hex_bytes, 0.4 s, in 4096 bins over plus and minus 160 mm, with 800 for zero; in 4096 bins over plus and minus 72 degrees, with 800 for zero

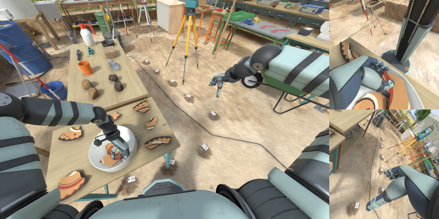R 267 399 445, -7 99 -8, -7 8 99, 81, tips 13 -10 103, 18 89 104, 3 90 105, -11 90 102. L -234 590 146, -34 74 -58, -92 -40 3, 28, tips 13 -19 104, 20 -59 105, 4 -61 104, -8 -34 55. Base. Head -6 52. Camera 1493, 0 79 61, 100 0 0

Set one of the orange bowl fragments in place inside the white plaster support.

7FC7FC7FF8008008000008008008008008008008008008008008008009E78E1603800800800A7380080080080080080080A8827FA800800800800800800800800
